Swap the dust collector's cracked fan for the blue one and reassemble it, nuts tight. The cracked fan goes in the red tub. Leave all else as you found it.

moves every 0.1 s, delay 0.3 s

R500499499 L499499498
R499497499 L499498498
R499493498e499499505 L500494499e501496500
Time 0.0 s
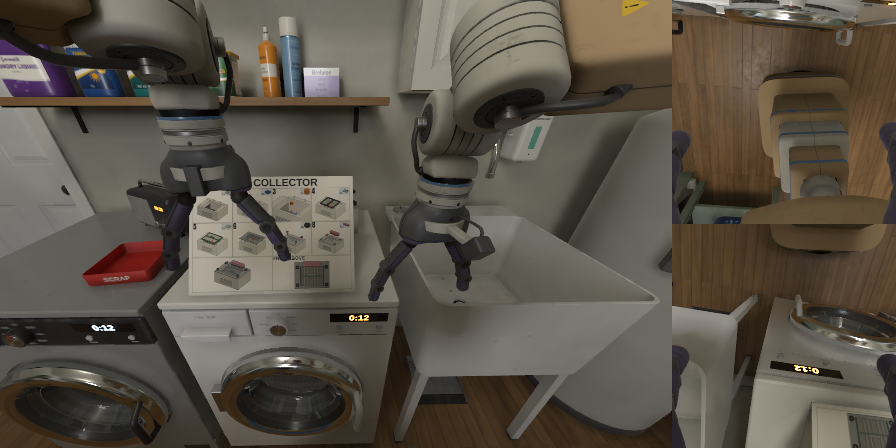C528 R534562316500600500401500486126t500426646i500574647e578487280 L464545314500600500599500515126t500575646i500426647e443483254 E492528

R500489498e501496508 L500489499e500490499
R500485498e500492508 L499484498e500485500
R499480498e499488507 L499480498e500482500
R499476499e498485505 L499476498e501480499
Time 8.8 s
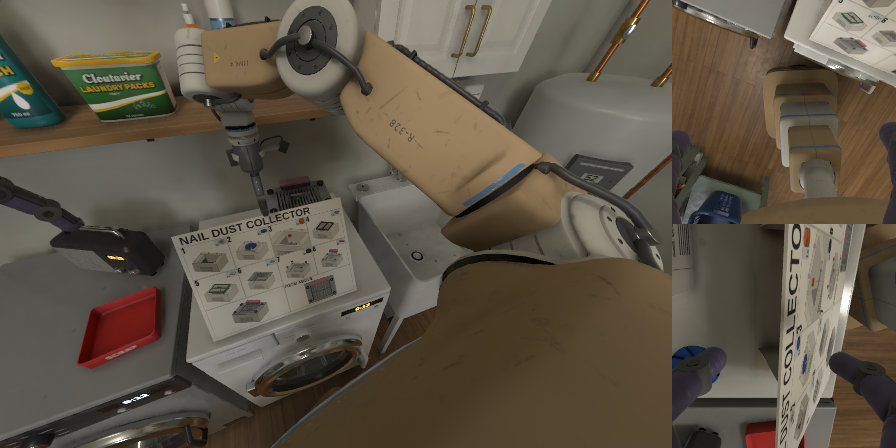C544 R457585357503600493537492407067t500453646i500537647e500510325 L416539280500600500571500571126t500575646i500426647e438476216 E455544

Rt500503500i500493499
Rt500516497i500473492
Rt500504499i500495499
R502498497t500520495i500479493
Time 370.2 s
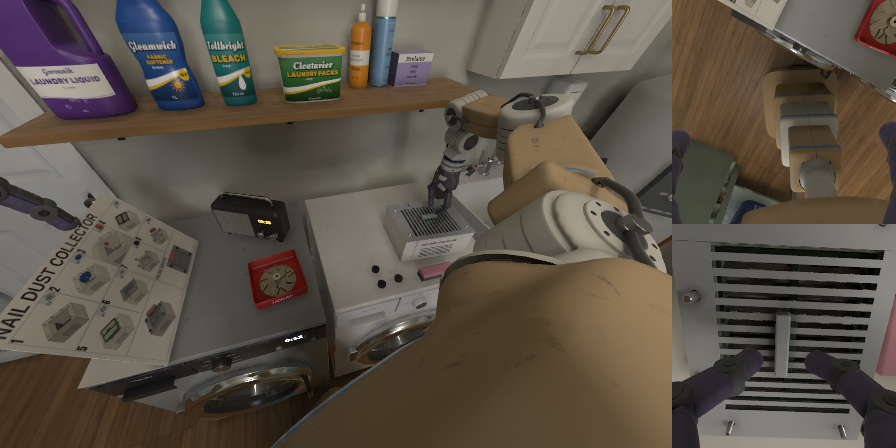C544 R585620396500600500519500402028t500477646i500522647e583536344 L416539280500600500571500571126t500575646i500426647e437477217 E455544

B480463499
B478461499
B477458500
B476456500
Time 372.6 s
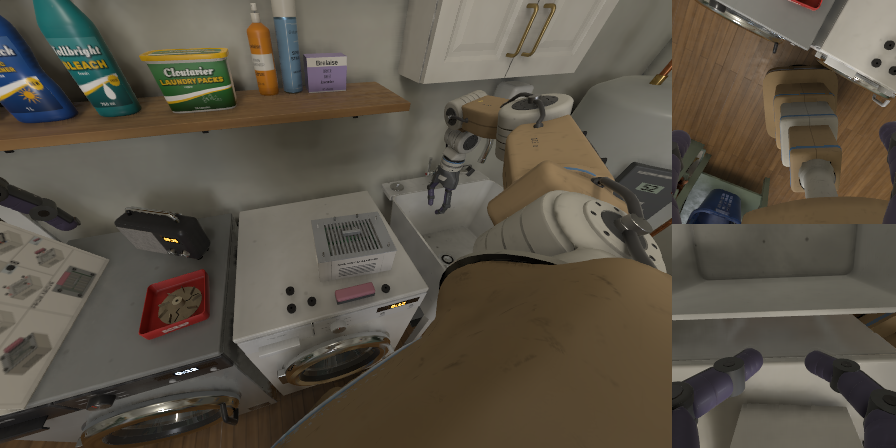C544 R584620396500600500519500402028t500477646i500522647e582536344 L416539280500600500571500571126t500575646i500426647e437477217 E455544

R486496491500499500500t500496501i500504500
R472492483500498500500
R459488477500497500500t500496500
R450486474500496500500
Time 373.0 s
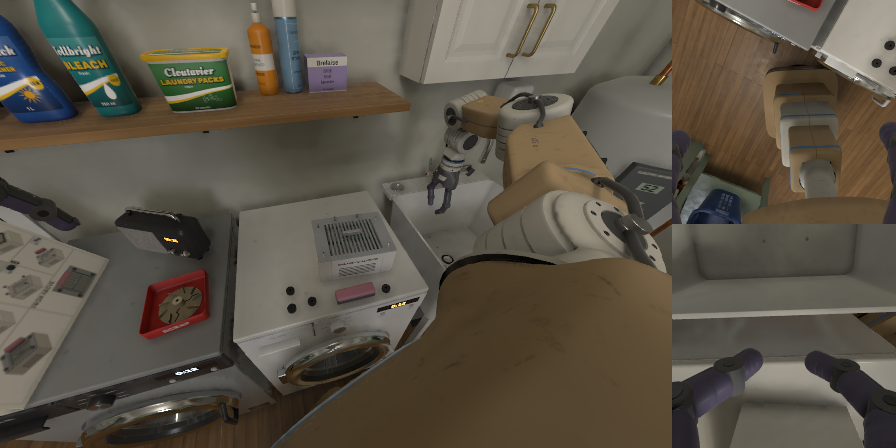C544 R583620396500600500519500402028t500477646i500522647e582536344 L415539280500600500571500571126t500575646i500426647e437477217 E455544

R447487473500496500500
R447488472499497501500
R447489471499497501500e485485507
R446490471499496501500
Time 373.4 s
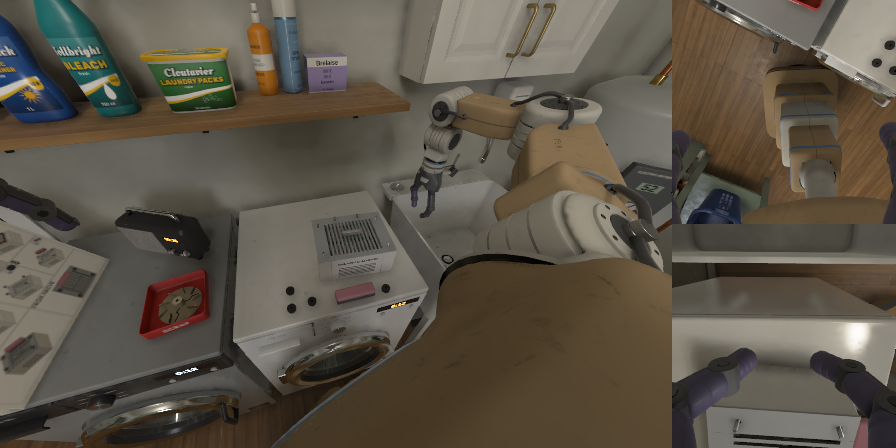C544 R565616387501600501524501403036t500473646i500526647e588536341 L415539280500600500571500571126t500575646i500426647e437477217 E455544

R447492472499496501500
R445494471498497501500
R445496471498497501500
R445499471499496501500
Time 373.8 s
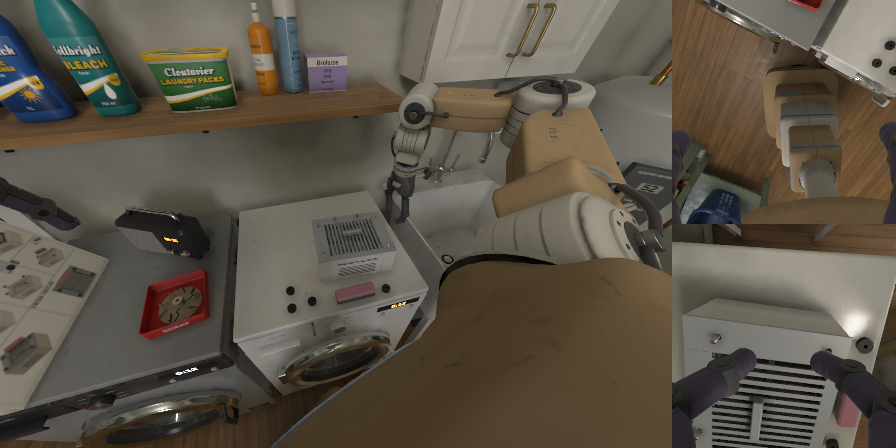C544 R542612376501600501529501404037t500473646i500526647e583530343 L416539280500600500571500571126t500575646i500426647e437477217 E455544

R445502471499496501500e455489510
R445505471499497501500
R447508472499497500500
R448512472499497500500
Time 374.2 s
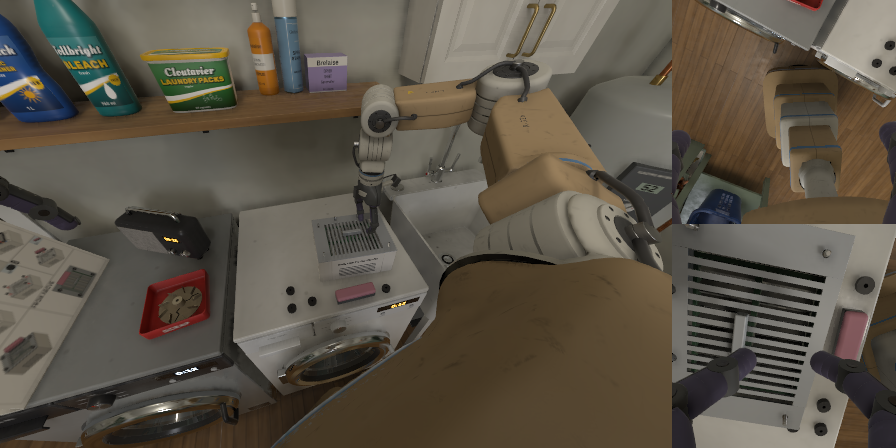C544 R519611365500600501534501406037t500473646i500526647e569526349 L416539280500600500571500571126t500575646i500426647e437477217 E455544

R449517473500497501500
R451522474500497501500
R453528475500497501500
R456532477500498501500
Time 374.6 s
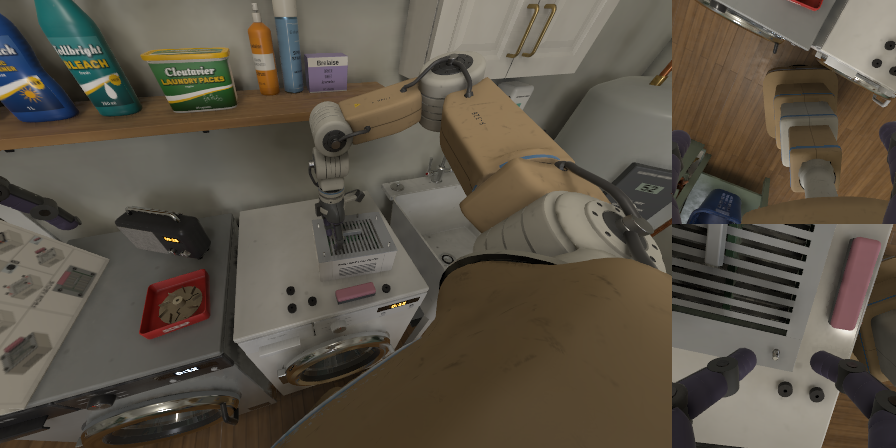C544 R496616353501600500538500408037t500473646i500526647e547524351 L416539280500600500571500571126t500575646i500426647e438477217 E455544

R460538479500498501500
R465541482e458528483
R473540486500499501500
R481534490
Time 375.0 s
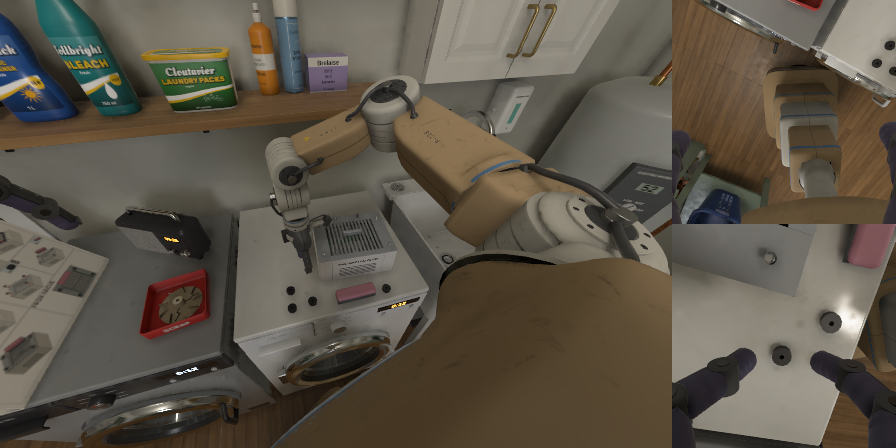C544 R476629344501600500542499409037t500473646i500526647e525532348 L416539280500600500571500571126t500575646i500426647e438477217 E455544

R491522494501499501500
R498508498
hold
R501499500
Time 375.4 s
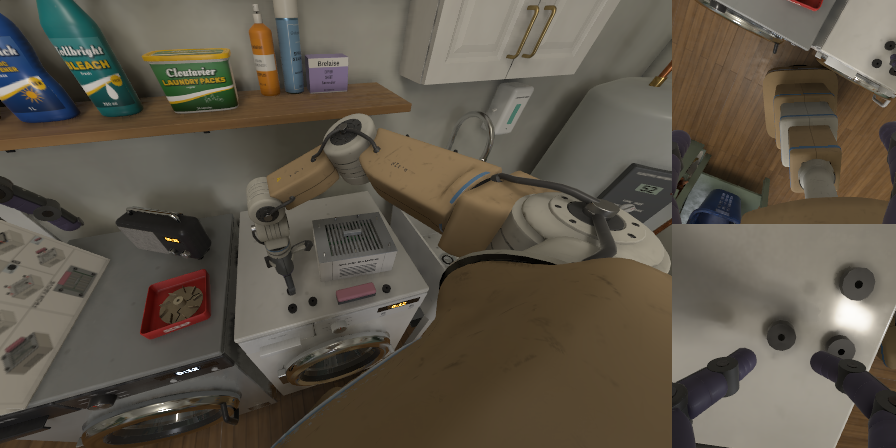C544 R466646338501600499543499410037t500473646i500526647e510544341 L416539280500600500571500571126t500575646i500426647e438477217 E455544

hold
R500499499
R500500499
R502508500
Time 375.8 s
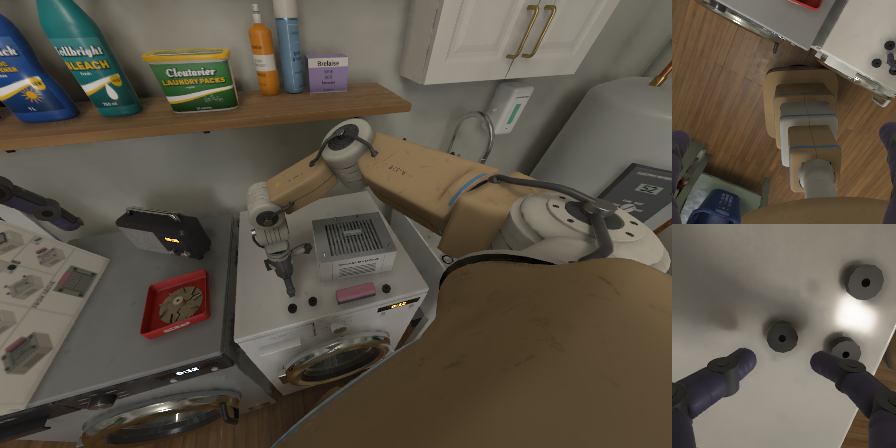C544 R466647338500600500543500410037t500473646i500526647e509545340 L416539280500600500571500571126t500575646i500426647e438477217 E455544

R503517501500500501500
R503520501
R501516500
R501509498
hold
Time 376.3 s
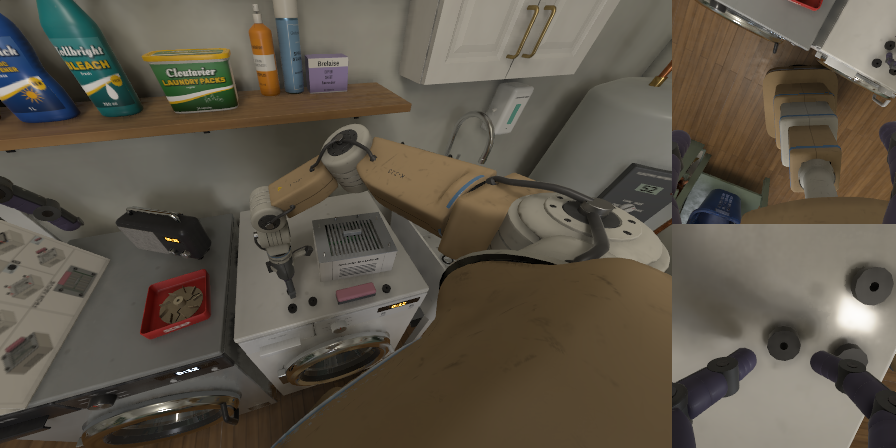C544 R466652339500600500543500410037t500473646i500526647e509548340 L416539280500600500571500571126t500575646i500426647e438477217 E455544

hold
hold
R500498499
Rt500505500i500494499
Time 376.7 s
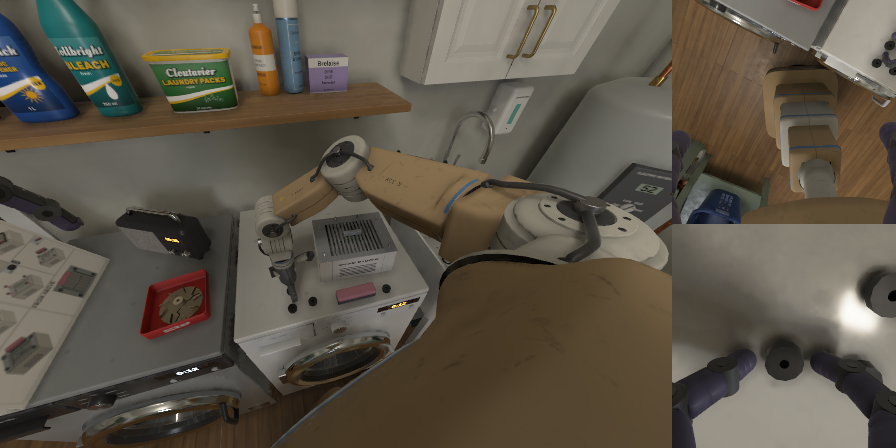C544 R466657339500600500543500410037t500473646i500526647e509552339 L416539280500600500571500571126t500575646i500426647e438477217 E455544

hold
Ri500494500
Rt500504500i500495500
Rt500504500i500496500
Rt500504500i500495500
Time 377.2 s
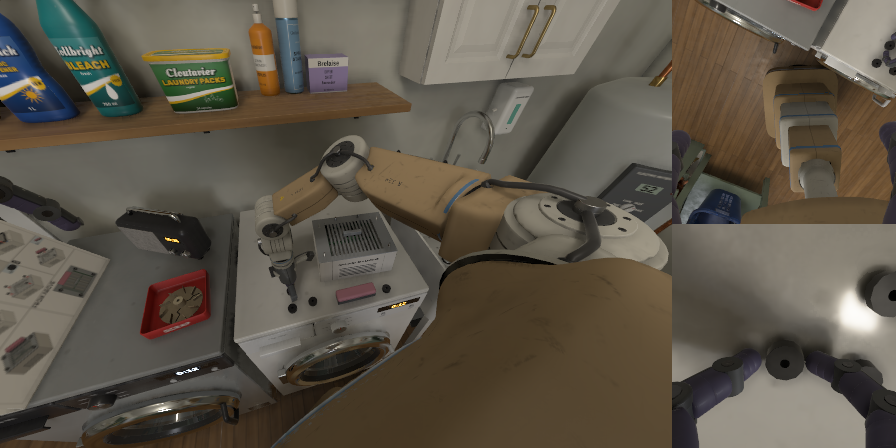C544 R466657339500600500543500410028t500477646i500522646e509552339 L416539280500600500571500571126t500575646i500426647e438477217 E455544

Rt500502500i500496499
Rt500506498i500489496
Rt500511496i500482493
Rt500513495i500481492
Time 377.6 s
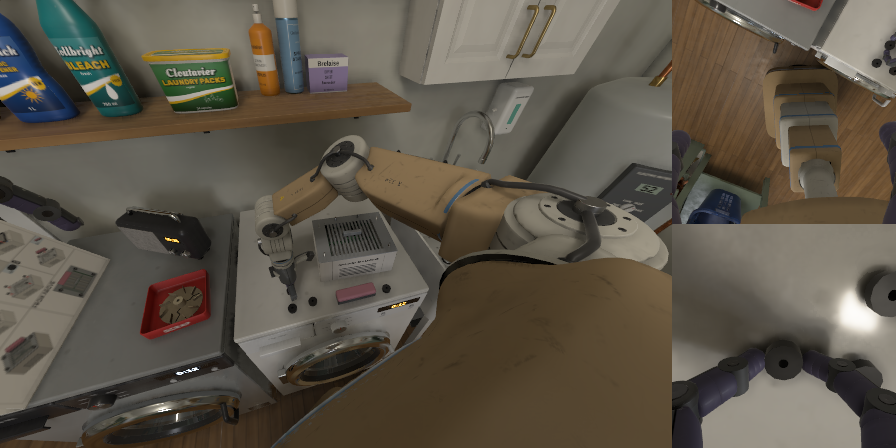C544 R466657339500600500543500410023t500480646i500519647e509552339 L416539280500600500571500571126t500575646i500426647e438477217 E455544

Rt500514495i500481493
hold
hold
Ri500481492
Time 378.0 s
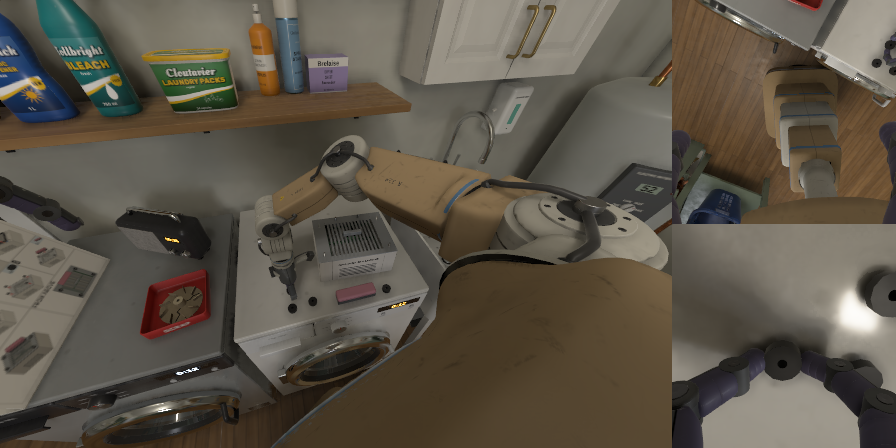C544 R466657339500600500543500410020t500480646i500517646e509552339 L416539280500600500571500571126t500575646i500426647e438477217 E455544

hold
R501499500
hold
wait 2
R501489498
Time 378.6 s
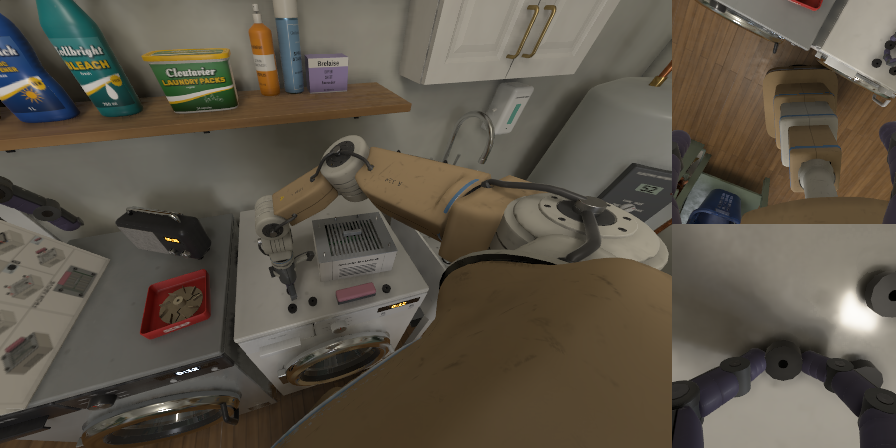C544 R466657339500600500543500410020t500481646i500517646e509552339 L416539280500600500571500571126t500575646i500426647e438477217 E455544

R501480498
R501475498
R501473499500498500500
R503467501500489500500
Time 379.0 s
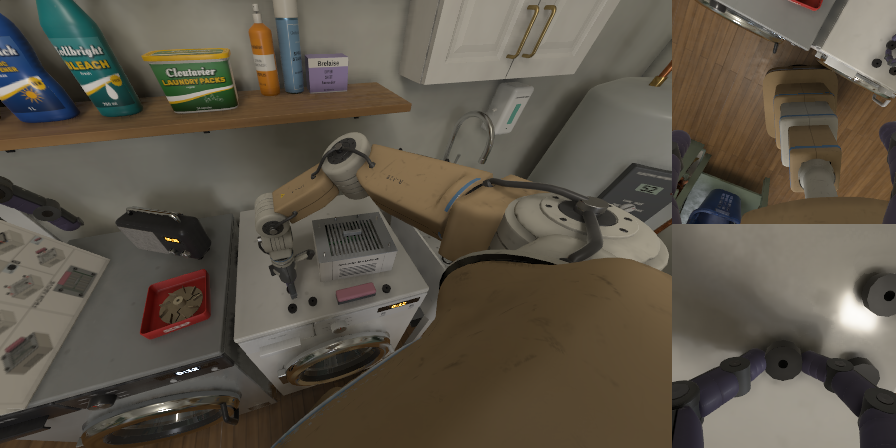C544 R466654339499600500543500410020t500481646i500517646e509551340 L416539280500600500571500571126t500575646i500426647e438477217 E455544

R507462503500478499500
R513460506500465499500
R518460508500454499500e516462506
R520466509500451499500e517465504
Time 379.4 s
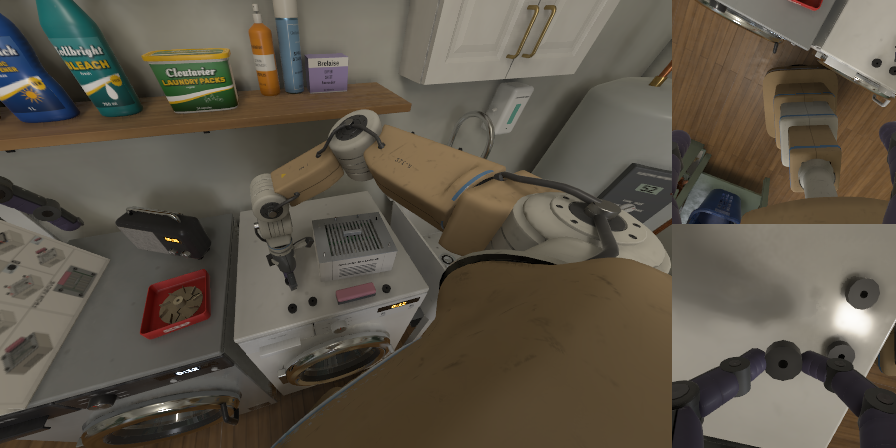C544 R467642340499600500553501415020t500481646i500517646e512543342 L416539280500600500571500571126t500575646i500426647e438477217 E455544

R520472509500450499500e519478505
R520477510500449499500e521487506
R520480510500449499500e521492506
R520484509500449499500e521492505
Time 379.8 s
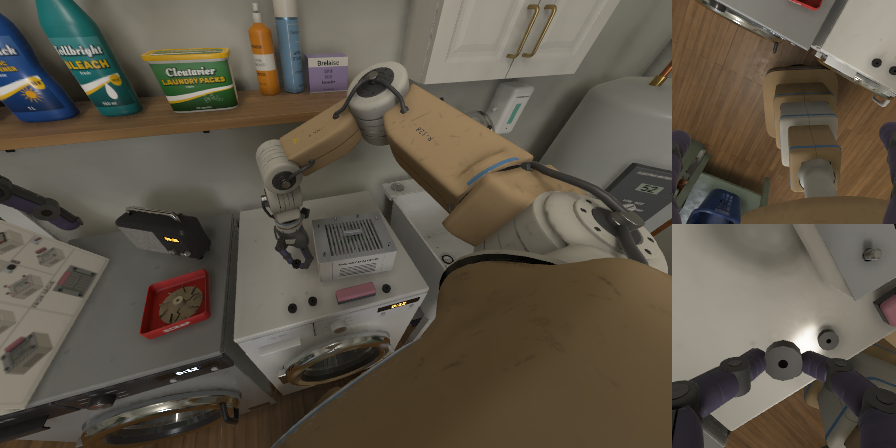C544 R475626344500600500594501466020t500481646i500517646e519527345 L416539280500600500571500571126t500575646i500426647e438477217 E455544

R520486509500449500500e519494504
R520489509500450499500e518494503
R519491510501449499500e516498503
R517496508500452500500e514501503
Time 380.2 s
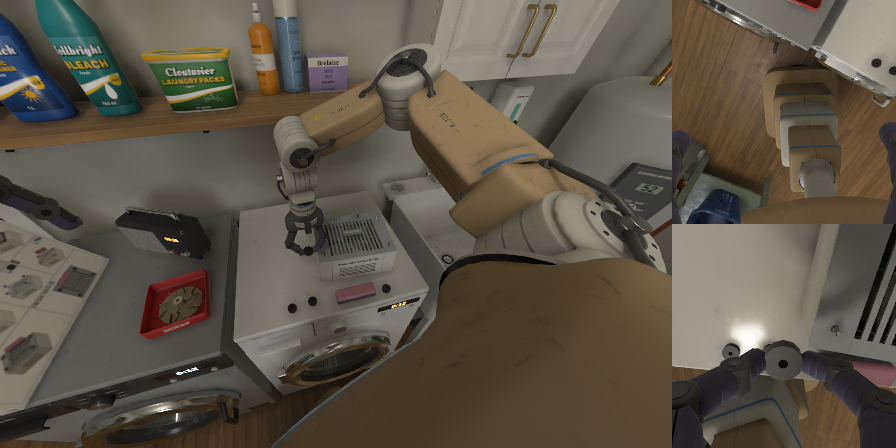C544 R483618349500600500591500542020t500481646i500517646e530522348 L416539280500600500571500571126t500575646i500426647e438477217 E455544

R514500506500458500500e510501502
R508506503500475499500
R503509500
R500506498
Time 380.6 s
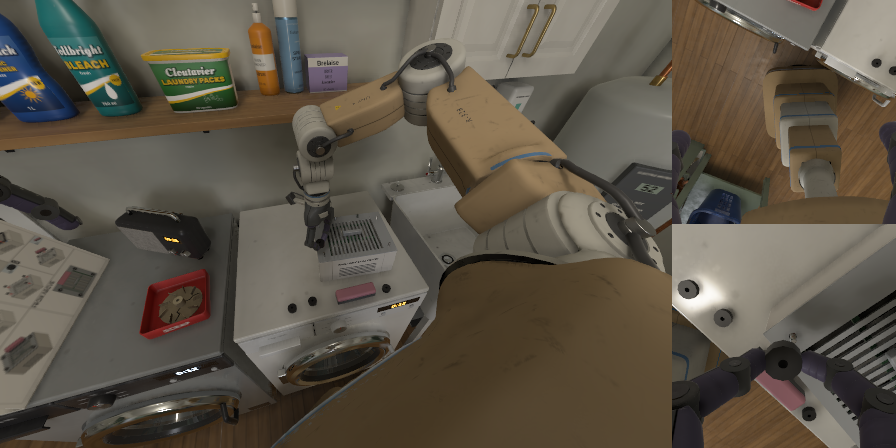C544 R491616353500600500541500591020t500481646i500517646e538521350 L416539280500600500571500571126t500575646i500426647e438477217 E455544

hold
hold
hold
R501507499501500501500
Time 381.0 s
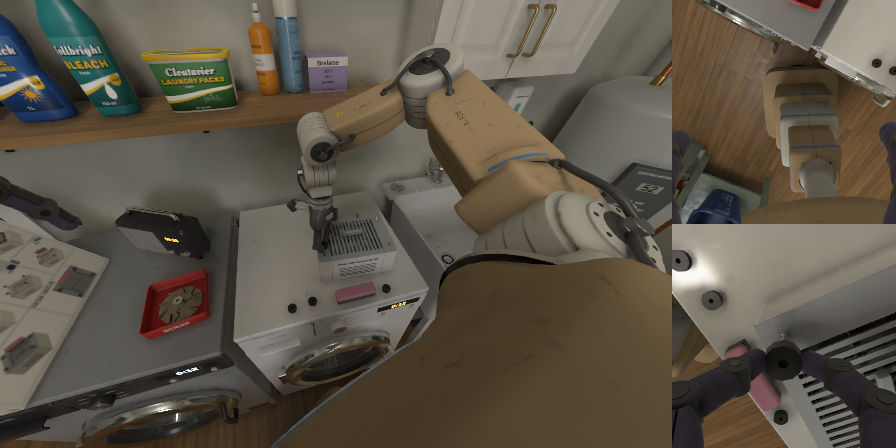C544 R492619354501600500527500596020t500481646i500517646e539522350 L416539280500600500571500571126t500575646i500426647e438477217 E455544

R502514500
R501512500500500501500
R500505499
R501503498
R501503498
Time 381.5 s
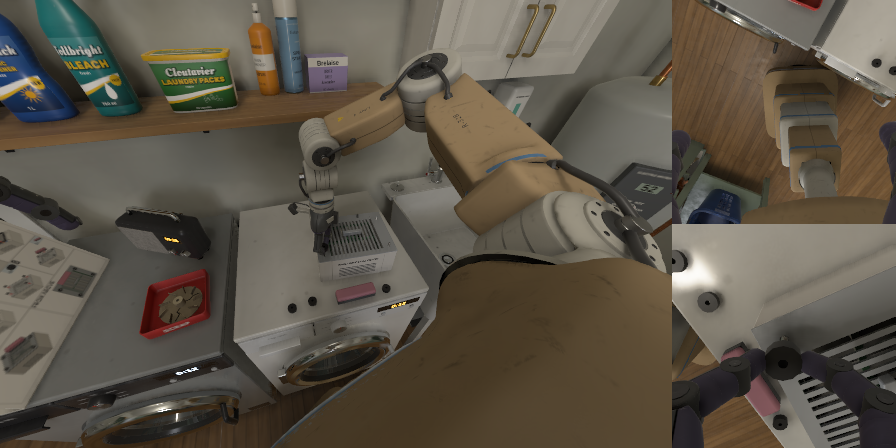C544 R493623354500600501527499596020t500481646i500517646e539524351 L416539280500600500571500571126t500575646i500426647e438477217 E455544

R500504498
R500504499
R500502499
hold
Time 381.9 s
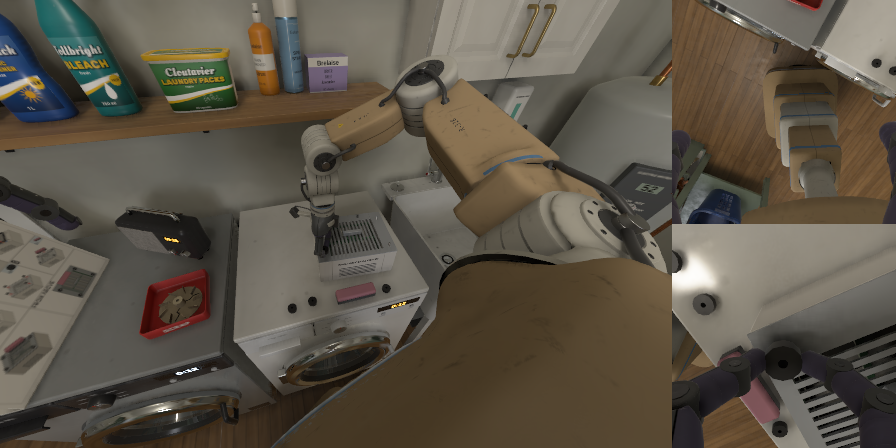C544 R493625354499600500527500596020t500481646i500517646e539526351 L416539280500600500571500571126t500575646i500426647e438477217 E455544

hold
hold
R501501498
R501504498500504500500
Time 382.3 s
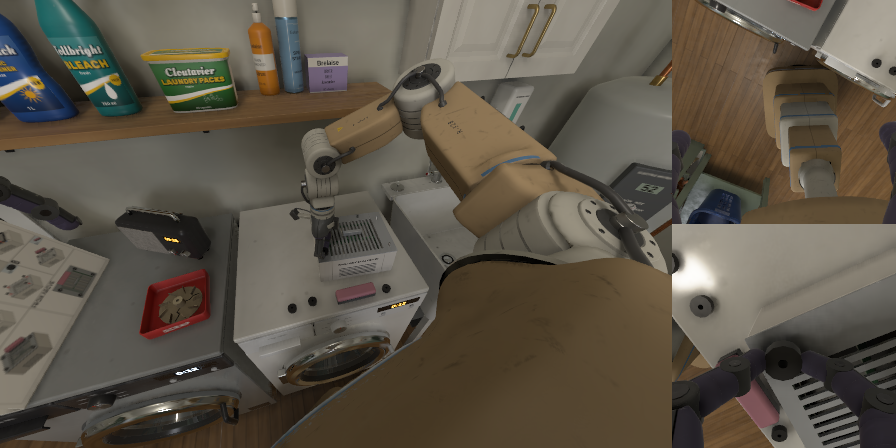C544 R493627354499600500527500596020t500481646i500517646e538527351 L416539280500600500571500571126t500575646i500426647e438477217 E455544

R500503498500525500500
R500500498500547500500
R501499498500557500500
R501499498500561500500
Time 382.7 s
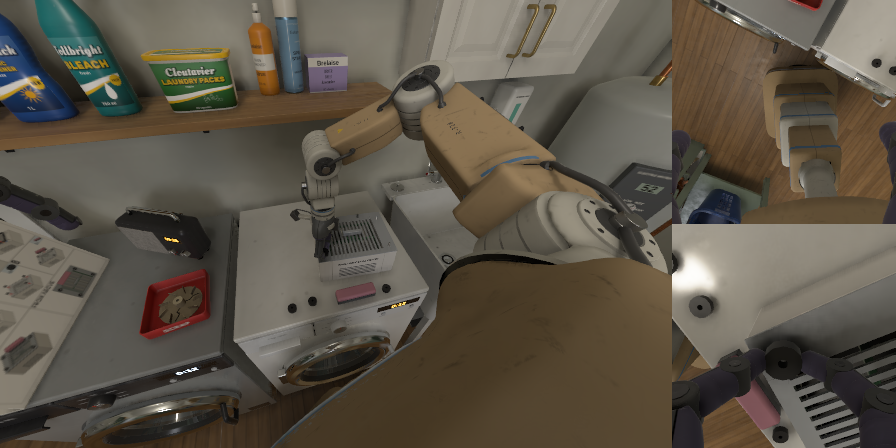C544 R493628354499600500529500596020t500481646i500517646e538528351 L416539280500600500571500571126t500575646i500426647e438477217 E455544

R500499498500560500500
R500499498500559500500e500506501
R500499499500559500500
R500499499500559500500
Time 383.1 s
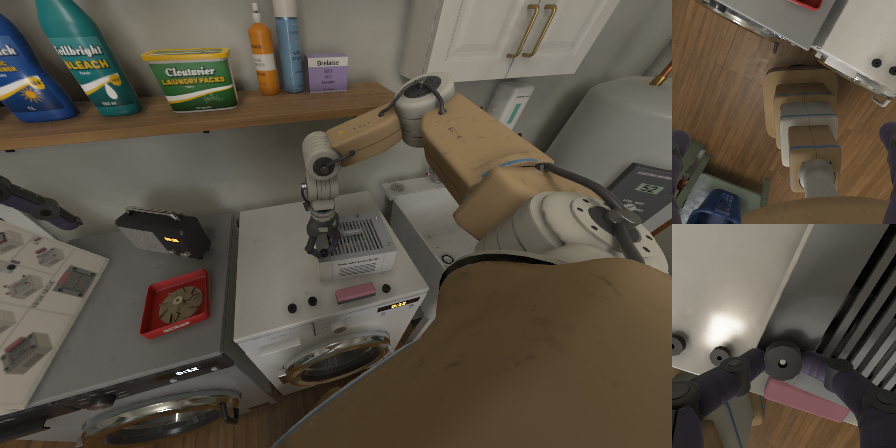C544 R493628354499600500589500547020t500481646i500517646e540531352 L416539280500600500571500571126t500575646i500426647e438477217 E455544

R501499499500559500500
R501499499499560500500
R501499499499560500500e500505500
R501499499500559500500e498497500
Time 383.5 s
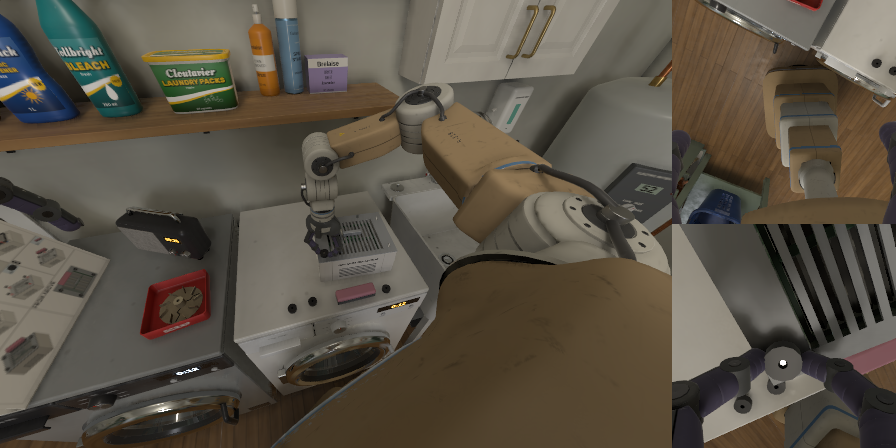C544 R493629354500600500592501461020t500481646i500517646e540535352 L416539280500600500571500571126t500575646i500426647e438477217 E455544

R501499499500559500500
R501499499500560500500e498501500 Le499503503
R501499499500560500500e498500500
R501499499500560500500
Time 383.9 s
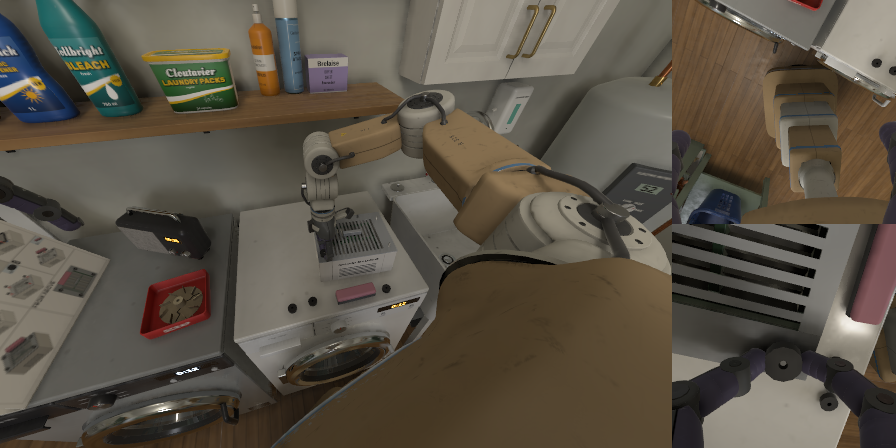C544 R493629354499600500528500404020t500481646i500517646e541536352 L416539280500600500571500571126t500575646i500426647e438477217 E455544

R501499499499561500500e497499500 Le499502503
R501499499499561500500
R501499498499560500500e498501500 Le498502503
R501499498500559500500e497498499
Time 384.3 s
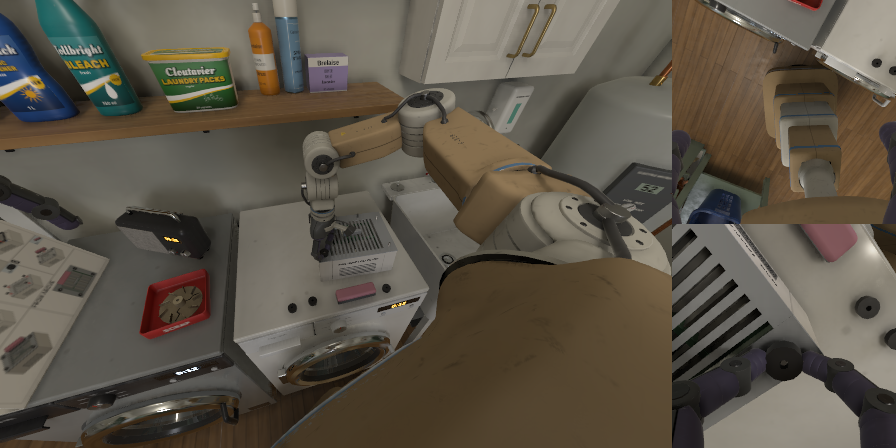C544 R493628354499600501443500418020t500481646i500518646e542537352 L416539280500600500571500571126t500575646i500426647e438477217 E455544

R501499498500559500500
R501499498499560500500e499502500
R501499498499559500500e497499499
R501499498500556500500
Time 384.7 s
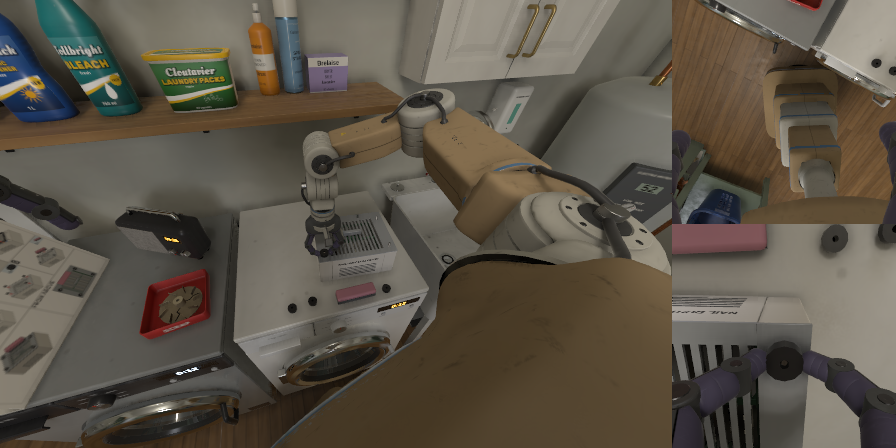C544 R493629354499600500400499494020t500482646i500518646e541536352 L416539280500600500571500571126t500575646i500426647e438477217 E455544

R501499498500536500500
hold
hold
R501499498500500500500
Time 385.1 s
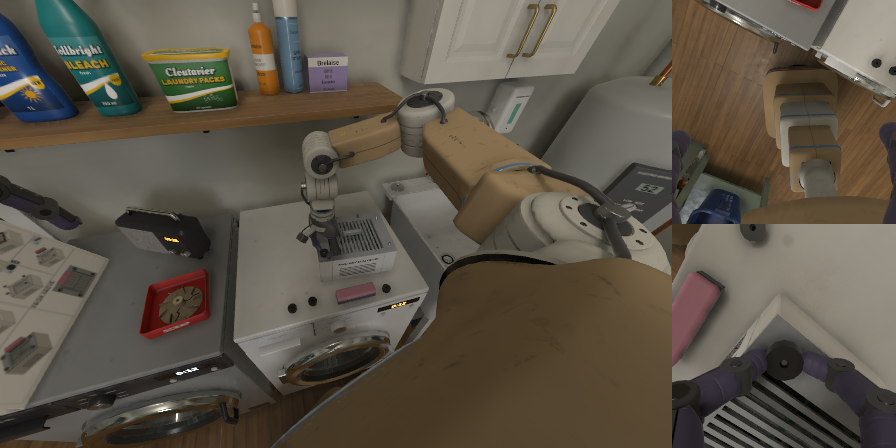C544 R493629354500600500431500573020t500482646i500518646e541537352 L416539280500600500571500571126t500575646i500426647e438477217 E455544

hold
Rt500509496i500485495
Rt500503499i500495499
R501499498500498500500t500499500i500501500
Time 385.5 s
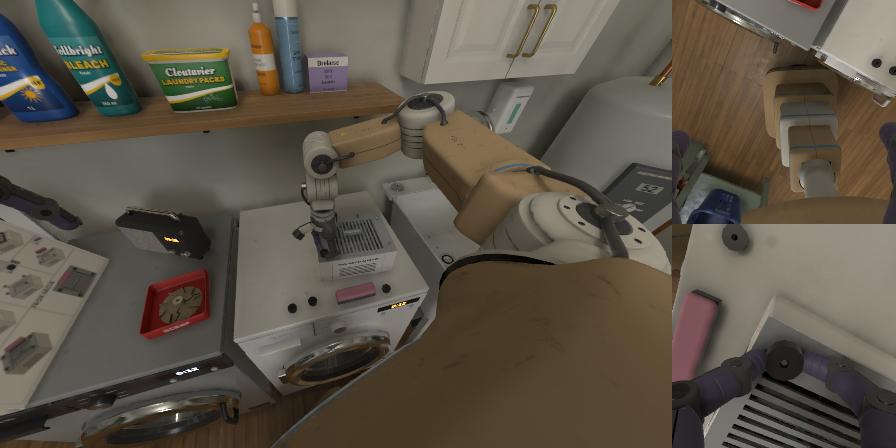C544 R493629354499600500440500580020t500482646i500518646e542537352 L416539280500600500571500571126t500575646i500426647e438477217 E455544

Rt500497500i500503500
R500499499500494500500t500495500i500504500
R500499499501475500500t500494500i500505499e495493499
R499498498501454500500i500504500
R499497498501444500500
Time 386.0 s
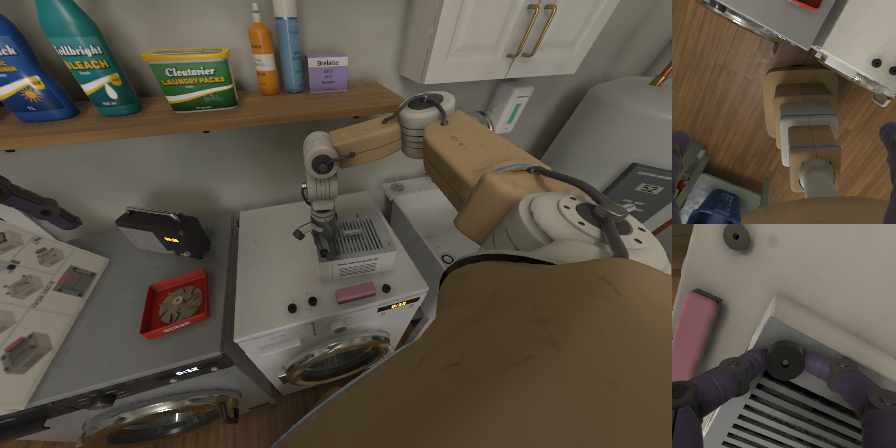C544 R493629354499600500439500579024t500480646i500521647e542537352 L416539280500600500571500571126t500575646i500426647e438477217 E455544

R500498498500441500500i500501500
R500498498500441500500
R500498499501440500500e493492498
R500498499501441500500
